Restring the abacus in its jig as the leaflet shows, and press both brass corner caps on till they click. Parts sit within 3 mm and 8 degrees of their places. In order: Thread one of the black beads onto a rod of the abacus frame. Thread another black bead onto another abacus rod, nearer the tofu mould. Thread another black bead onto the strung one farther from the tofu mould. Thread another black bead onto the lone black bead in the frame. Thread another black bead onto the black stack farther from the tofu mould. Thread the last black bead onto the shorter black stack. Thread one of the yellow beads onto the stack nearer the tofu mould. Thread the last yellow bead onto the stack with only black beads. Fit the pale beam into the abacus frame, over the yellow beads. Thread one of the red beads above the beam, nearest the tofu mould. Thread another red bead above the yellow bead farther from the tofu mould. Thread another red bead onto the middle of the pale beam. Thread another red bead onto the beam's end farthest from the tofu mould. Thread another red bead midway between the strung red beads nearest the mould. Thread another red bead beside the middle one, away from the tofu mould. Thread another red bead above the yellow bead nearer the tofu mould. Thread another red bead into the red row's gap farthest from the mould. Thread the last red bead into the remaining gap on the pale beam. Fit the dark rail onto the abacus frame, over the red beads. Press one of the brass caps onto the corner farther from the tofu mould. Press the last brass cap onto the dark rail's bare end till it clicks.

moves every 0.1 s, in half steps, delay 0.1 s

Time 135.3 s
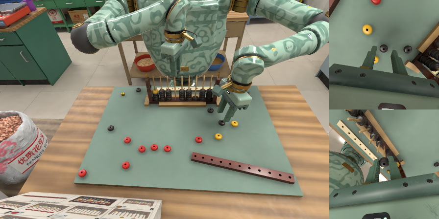C547 R504598390500600500451500413022e433559389 L545626356484599496473500596036e618566390

R496514501 L500510502
R498522502 L502520502
R500542502 L502524502
R500558502e498556508 L502526502
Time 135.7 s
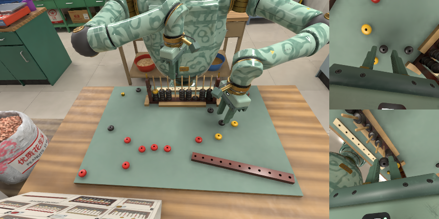C547 R503604391500600500451500413022e432564390 L545629357484599496473500596036e618568390

R500574502e500572512 L500530500
R500578502e501576516 L500530500
R500562502e501558516 L500524500
R500538502498500500514e500534512 L500514502500500502464
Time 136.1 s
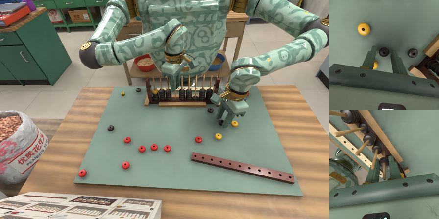C547 R503619391500600500451500413022e432578393 L545635356484599496473500596036e618571390

Re501514504
hold
hold
R500494500 L500492500
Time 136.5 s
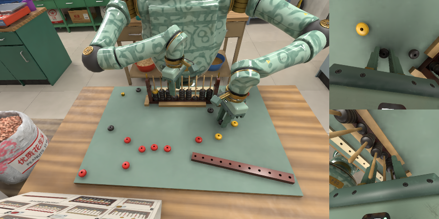C547 R503621391500600500451500413036e432580394 L545636357483598496474500596024e618572391

R500472502 L497472504
R500446502 L494446511
R500420500e504428482 L485424523500500498500
R496404497e501418486 L476410538
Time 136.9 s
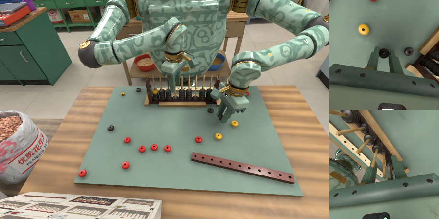C547 R503613391500600500451500413036e432575392 L544629358483598495473500596024e619569390

R478408487500500498500e480428498 L467408548
R452428478498498498500 L464410556
R427458467499498496500 L459416559
R413484457497498493500 L456420564
